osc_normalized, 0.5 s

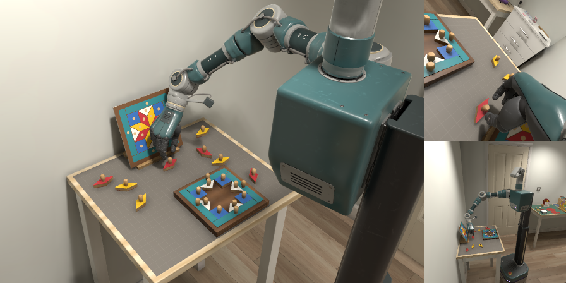R 567 -124 58, 1 1 -100, -11 99 1, 16, tips 15 25 124, 15 69 125, 7 44 74, -10 40 66, -21 39 60. Camera -163 673 923, 46 -65 -61, -80 -60 3

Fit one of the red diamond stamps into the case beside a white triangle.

[-0.003, -0.003, -0.052, -0.009, 0.001, -0.001, 0.80, 0.000, 0.031, 0.000, 0.002, -0.031, 0.001, 0.000, 0.000, 0.000, 0.000, 0.000, 0.000, 0.000, 0.000, 0.000]
